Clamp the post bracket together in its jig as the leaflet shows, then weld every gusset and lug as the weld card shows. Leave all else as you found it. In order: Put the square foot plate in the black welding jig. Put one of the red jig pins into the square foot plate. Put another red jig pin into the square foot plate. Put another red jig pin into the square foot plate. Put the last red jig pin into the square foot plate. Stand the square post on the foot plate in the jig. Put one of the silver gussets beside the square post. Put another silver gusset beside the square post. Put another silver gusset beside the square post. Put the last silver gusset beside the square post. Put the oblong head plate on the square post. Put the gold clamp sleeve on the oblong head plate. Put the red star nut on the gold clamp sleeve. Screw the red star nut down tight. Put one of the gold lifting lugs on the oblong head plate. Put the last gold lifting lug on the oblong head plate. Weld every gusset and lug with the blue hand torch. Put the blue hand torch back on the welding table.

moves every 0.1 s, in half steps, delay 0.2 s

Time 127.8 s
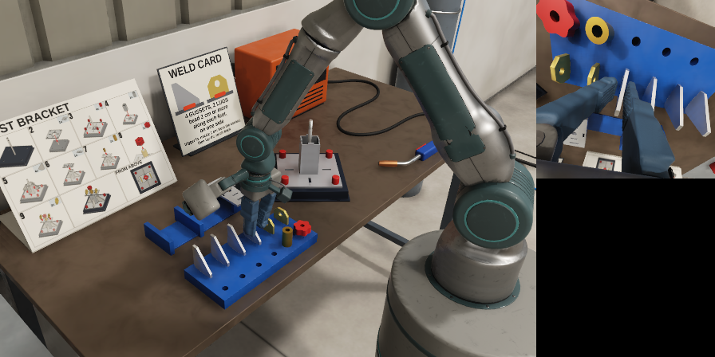C534 R493696486493600507430500428015e546552458

hold
hold
hold
R504498498500500500485
hold
hold
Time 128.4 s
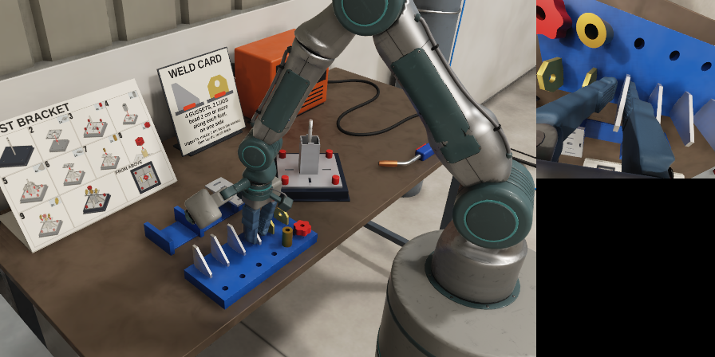C534 R494701486493600507430500428015e542555460

R502498500
R502498500
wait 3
R502488500
R504476500
R516456501500498500500
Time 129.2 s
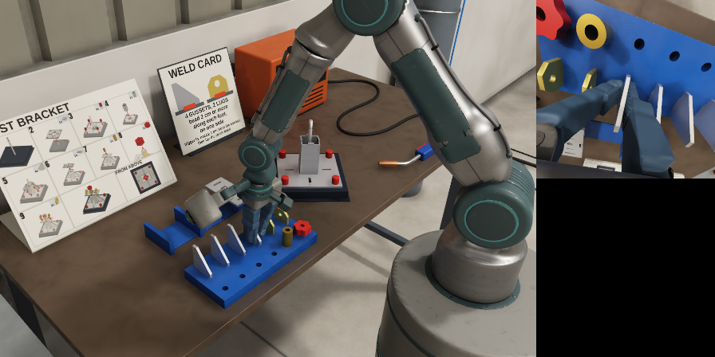C534 R494701486493600507430500428005e542555460

R530440502500494500500
R552432507500490500500
R569436518500488500500
R578450537500484500500
R579468555500478498500
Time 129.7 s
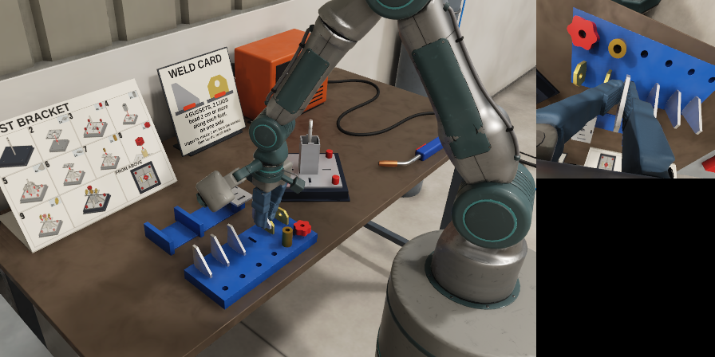C534 R501688488492599507434500425005e553547457

R576486573500476498500
R573496585500474498500
R573500591500472498500
R573500591502472498500
R573500591502474498500
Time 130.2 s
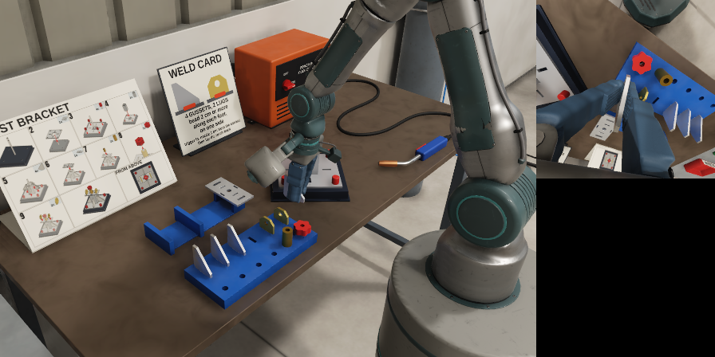C534 R520683505491599504451499413005e567542462

R573500591502474498500
R573502591502472498500
R573502593502472498500
R571502592502472498500
R564504594502474498500
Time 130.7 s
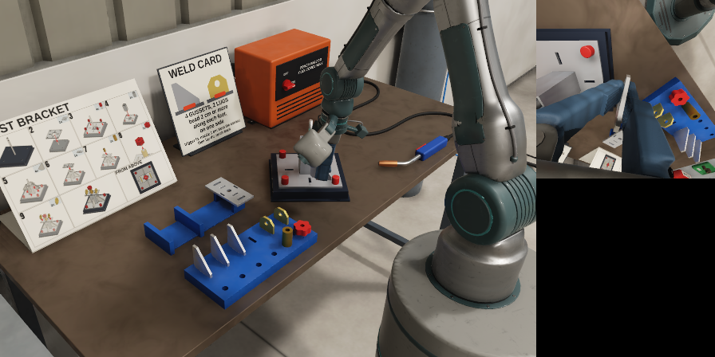C534 R539683528490599502475499403005e574545474

R548510595502476498500
R530518594502478498500
R509528583502482498500
R492532566502488500500
R482532539502494500500
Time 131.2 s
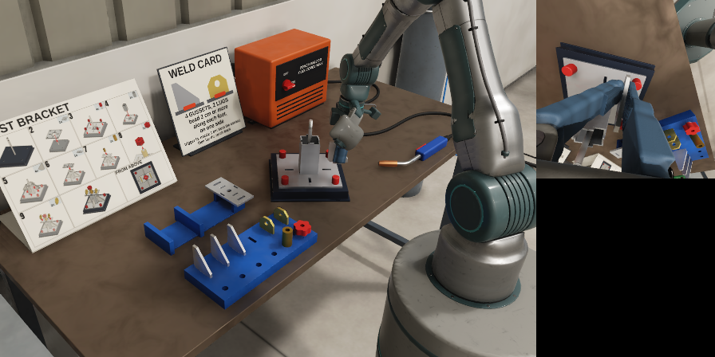C534 R551686552490599500497499400005e579552489

R481530517
R484522503502498500500
R488512499
R494504500
hold
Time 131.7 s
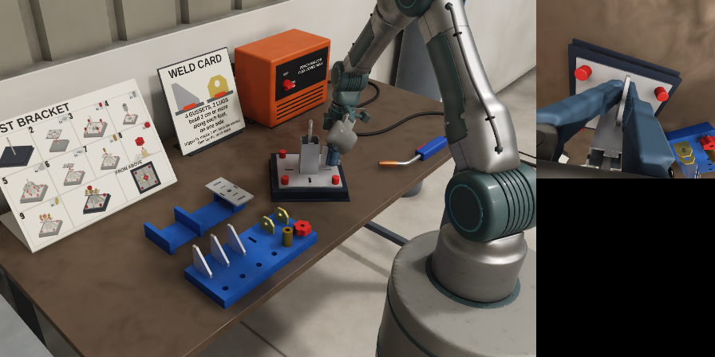C534 R547694560490600500502500400005e576560498

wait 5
R500498496
R498498496
hold
hold
hold
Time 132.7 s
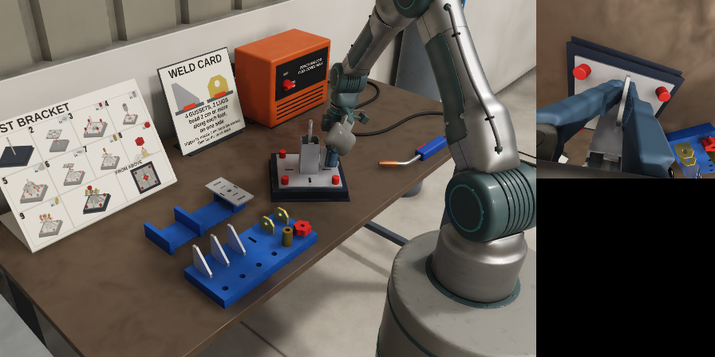C534 R547695560490600500502500400005e575561499

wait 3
R498500498
R494504500
R494508500
R496510498
R498510496
R500506498
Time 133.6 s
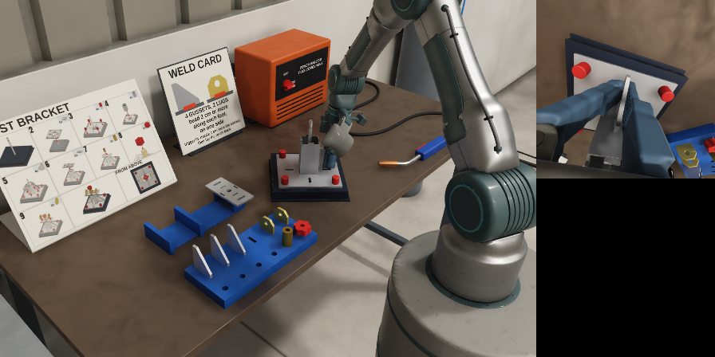C534 R546697560490600500502500400005e574562500

R500502498
hold
hold
R500498498500500502511
hold
hold
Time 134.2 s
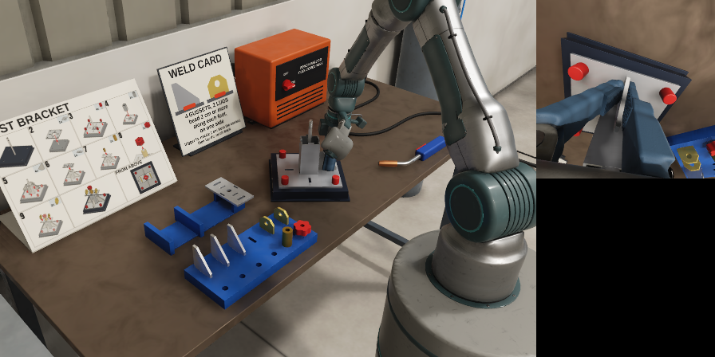C534 R545698560490600500502500400005e574563500

hold
R500498496
R500498494
R500498492
hold
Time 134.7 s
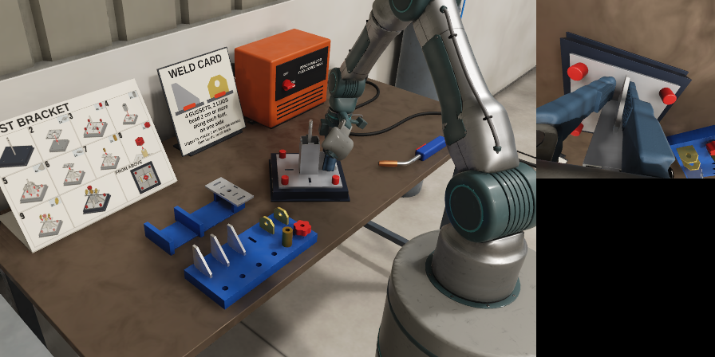C534 R545698559489599499502500400017e574563501

hold
hold
R506488498
R514478497
R524458495
R527442492500502500500
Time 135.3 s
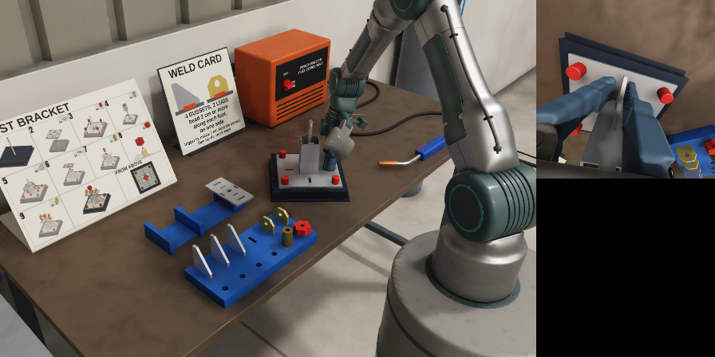C534 R546698559489599499502500400017e574562500

R515422483500504498500
R500414470500508498497
R475420454500512500497
R455436441500516500500
R442462428498518500500
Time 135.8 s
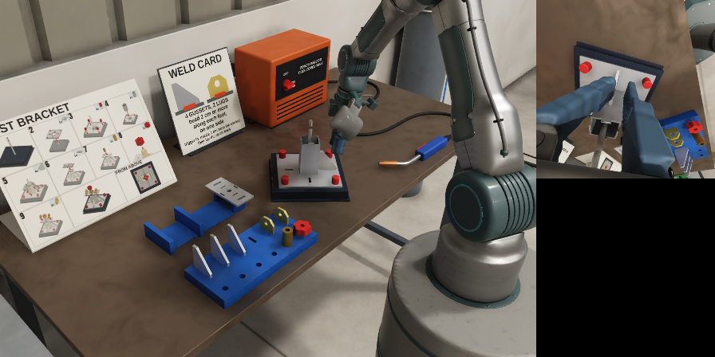C534 R550682556490599500499500400017e579552490

R435486420498520500500
R429502414500522500500
R427510411500524500500
R427512409498524502500
R427514409498524502500
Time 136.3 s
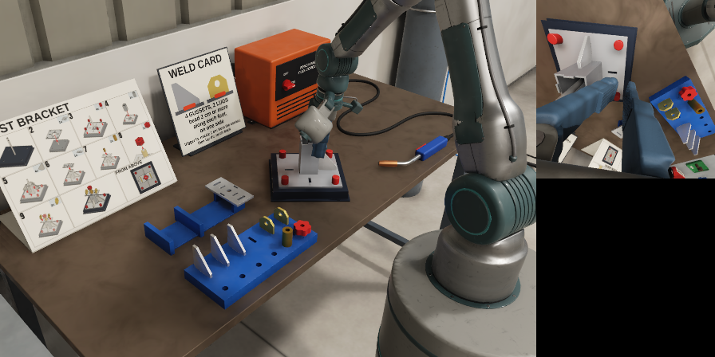C534 R535674538490600502481501402014e575545475

R427514409500524502500
R427514409500524502500
R427514409498524502500
R427514411498522502500
R427514409498522502500
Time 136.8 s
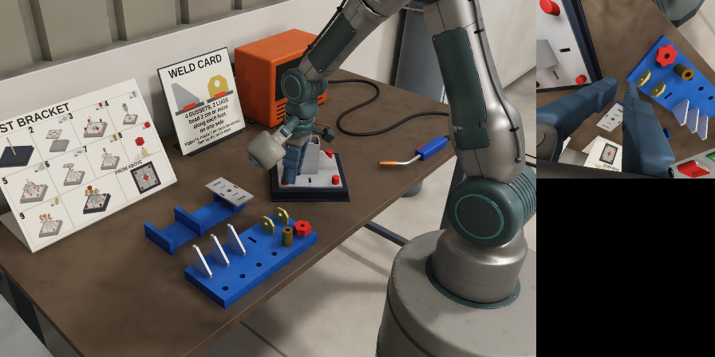C534 R516678514492600505460501408014e567544466

R427514409498524502500
R427512409500524502500
R429510412500522502500
R437510422498520502500
R448514435498518502500
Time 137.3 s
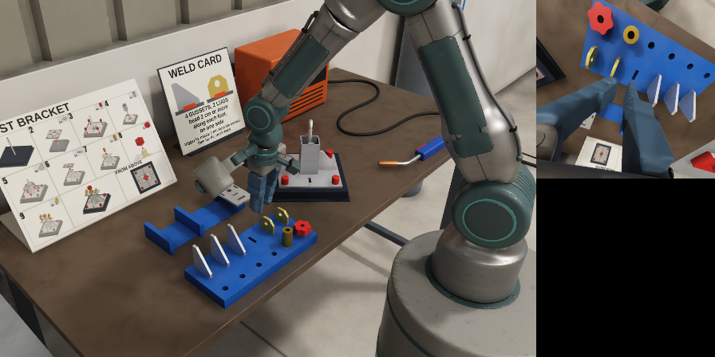C534 R497682491493600507441501419014e556546457

R464520458498512502500
R481524475498506502500
R495522490
R500516496
hold
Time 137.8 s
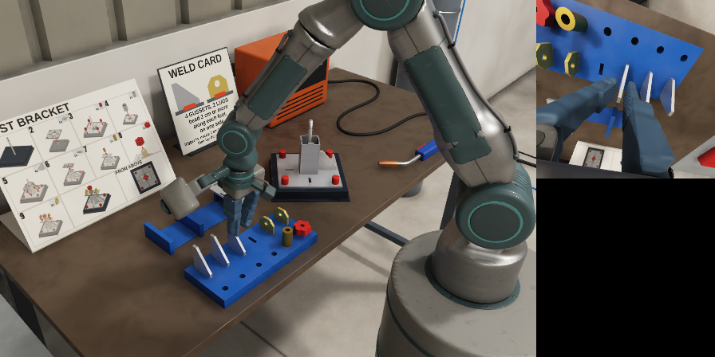C534 R484687477494600507430501428014e546550452

hold
hold
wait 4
R504498500
hold
hold
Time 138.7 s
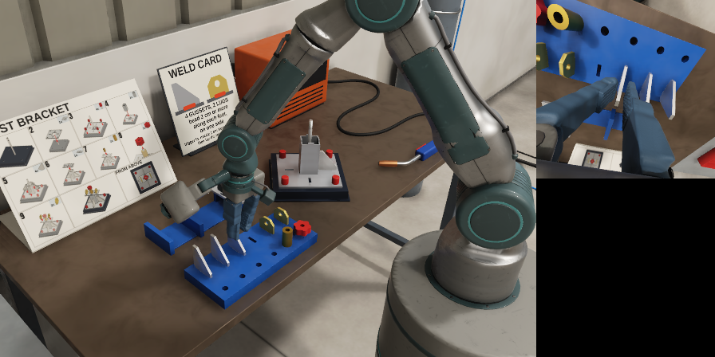C534 R484689476493600507430500428014e545551452

hold
R504512500
R504526502502502500500
R504542502
R504546502
R508538502
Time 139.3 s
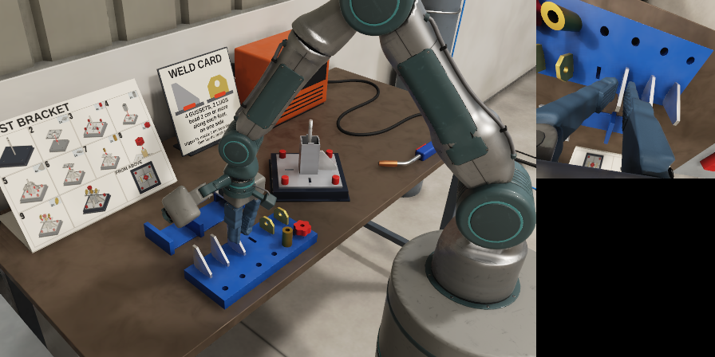C534 R484693477493600507430501429014e543552453

R506522502
R506508500
R504502500500500500486
hold
hold
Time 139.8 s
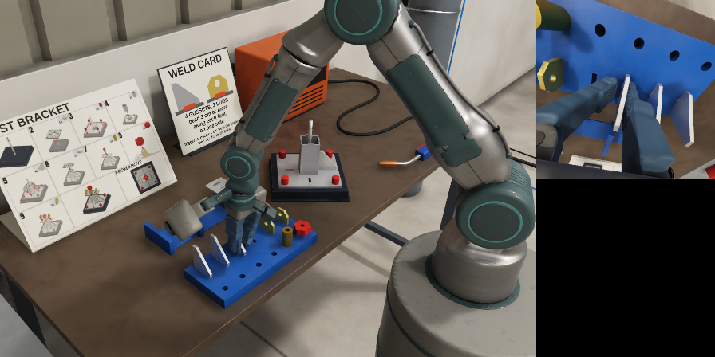C534 R485701477493599508430500429014e538556455

hold
hold
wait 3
R504488500
R506478502
R513462513500504500500
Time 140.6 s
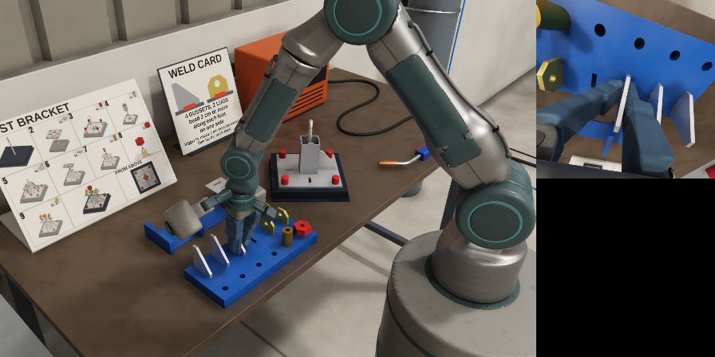C534 R485701478493599507430500429005e538557455

R522450527500510500500
R537448546500518500500
R550454565500524500500
R559464580500528500500
R565472586500530500500
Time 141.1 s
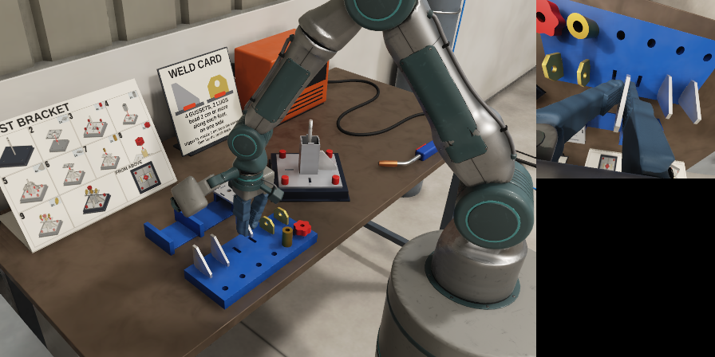C534 R490691485494600508424500435005e546551456

R569482590502530498500
R569486590502530498500
R569490590502532498500
R569492592502532500500
R569494592502532500500
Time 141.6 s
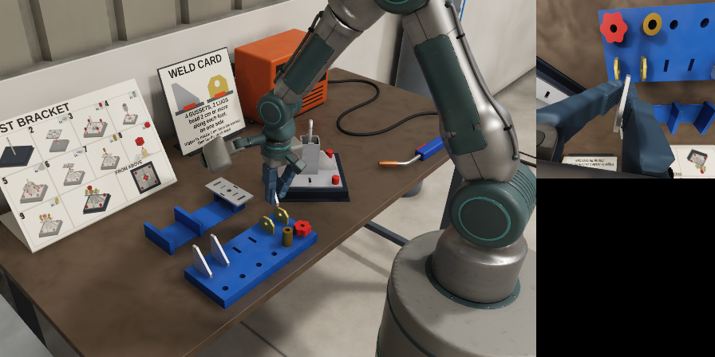C534 R505686505495600508411500455005e556548464

R569498590502532498500
R567506590502532498500
R565514588502530498500
R555520577502524500500
R542526565502520500500
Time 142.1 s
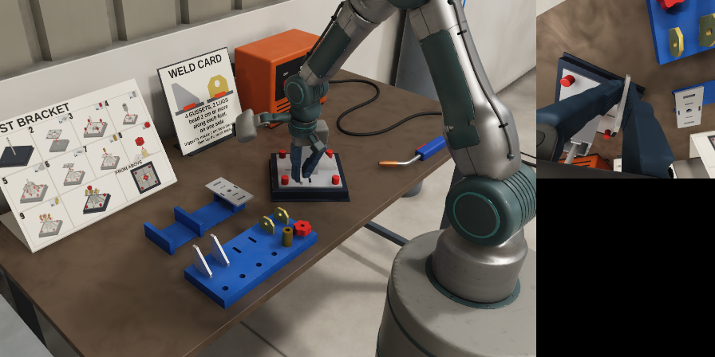C534 R524686531498600509401499486005e564549475

R525528546502512498500
R512528531502506498500
R503520516
R502512508
R500504504
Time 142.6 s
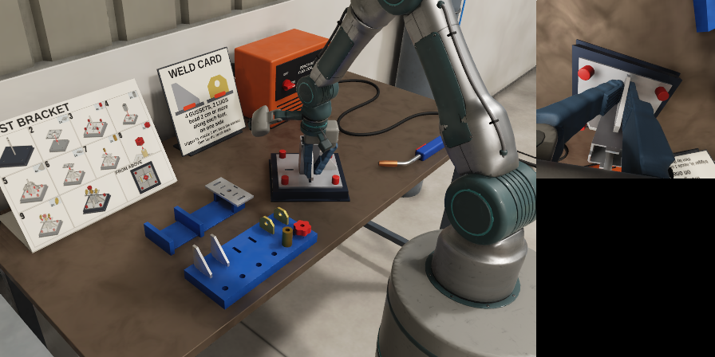C534 R532694545500600509400500498005e565555487

hold
hold
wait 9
R500500500
R498504504502500500500
R500508504
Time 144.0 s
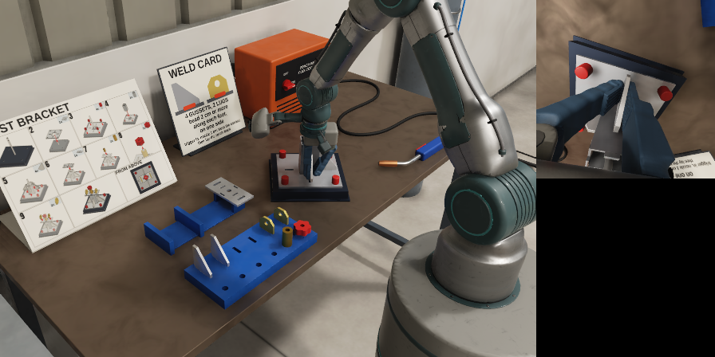C534 R532695545500600510400500498005e564557488

R500510502
R502510500
R500508498
hold
hold
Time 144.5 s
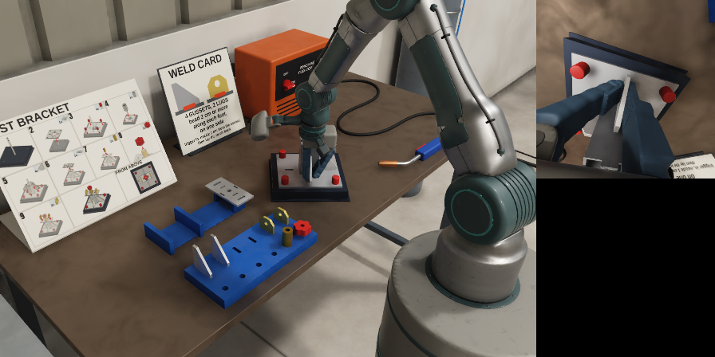C534 R531698547500599511400500498005e563558490

hold
R502498498500500500511
hold
hold
hold
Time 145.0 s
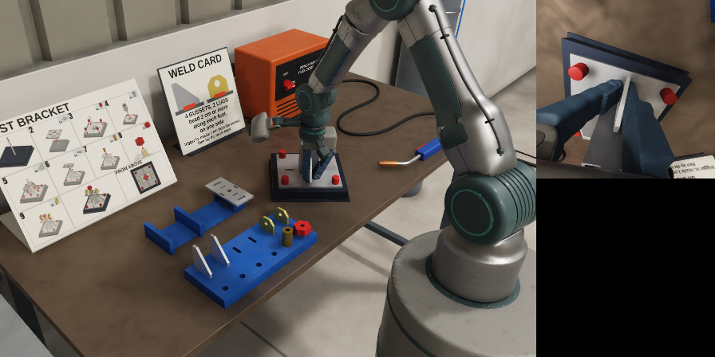C534 R531698546500599511400500498013e563559490

R498498498
R496498498
R496498498
R498498500
hold
hold
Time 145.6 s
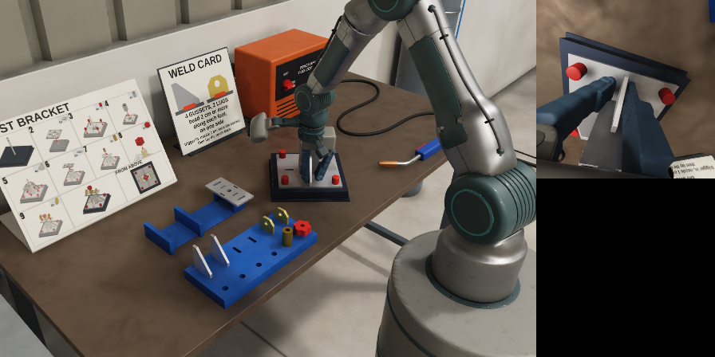C534 R530698546500599510400500498017e562559490

hold
R500490492
R501480484
R500462470500498500500
R495450458500496500500
R479450443500492500500
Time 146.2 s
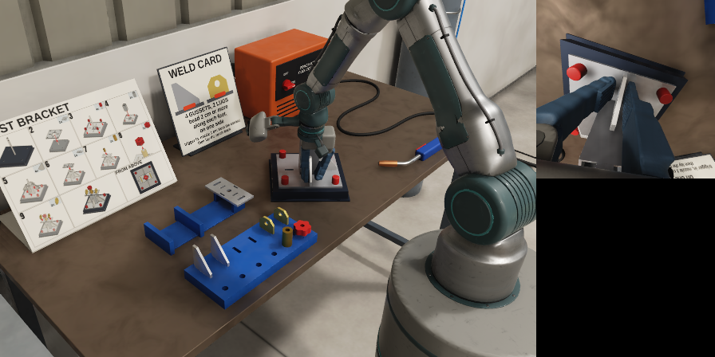C534 R530697545500599510400500498017e563558489

R464460430500486500497
R449476419500478500500
R439486412498474500500
R433492408498472500500
R431492408498472502500
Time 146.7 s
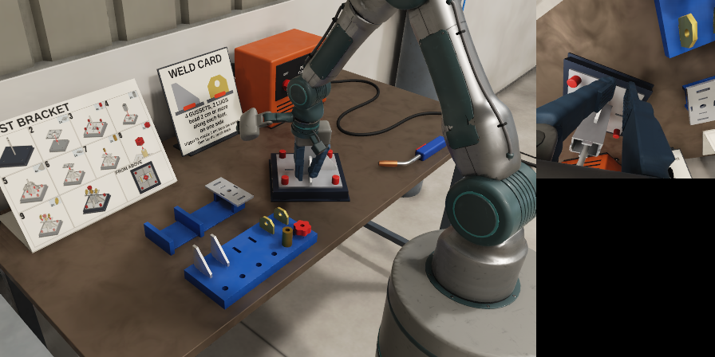C534 R523687530499599511401500488014e563549476

R431492408498472502500
R431492408498472502500
R431494408498470500500
R431494408498470500500
R431494408498470502500
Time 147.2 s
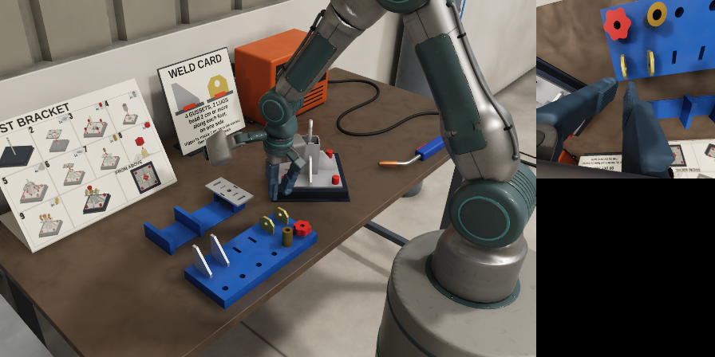C534 R505685506497599511407501464014e557547464

R431492410498472502500
R431492410498472502500
R433494410498472502500
R441500420498474502500
R452508435498480500500
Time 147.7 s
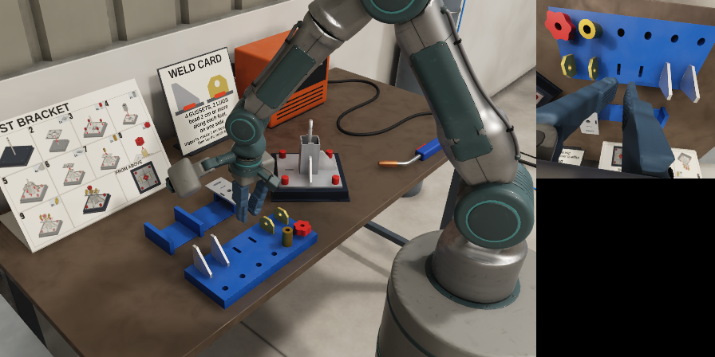C534 R487684483495599509419501441014e549548453

R469518456498486500500
R483524475498492502500
R495520490
R500514498
hold
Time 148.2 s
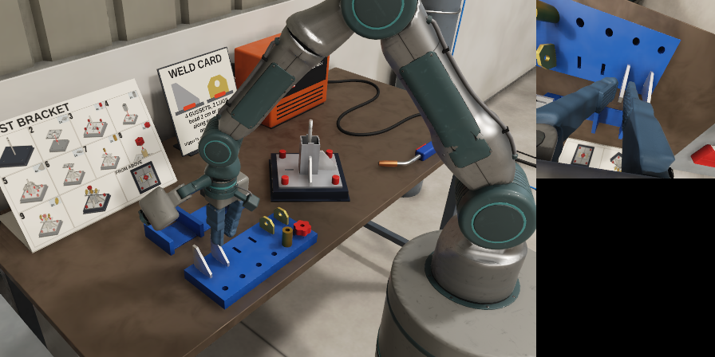C534 R476687468494599508430501428014e542552447

hold
hold
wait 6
R504512500
R504528500
R504542500
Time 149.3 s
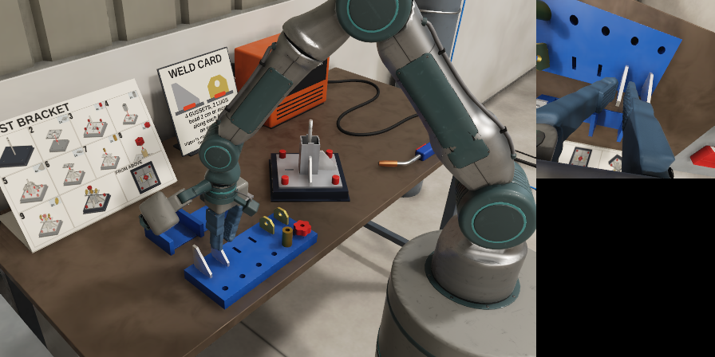C534 R476689468493599507430500428014e541553448

R502544500
R504536500
R506522502
R506508502
hold
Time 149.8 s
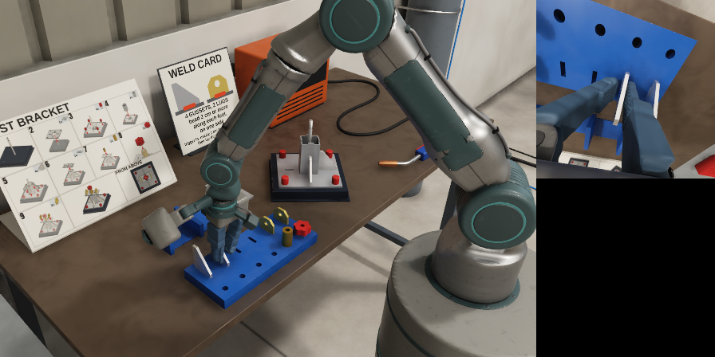C534 R476699468493599507430500428014e535558449

R502498500
R502498500500500500486
hold
hold
hold
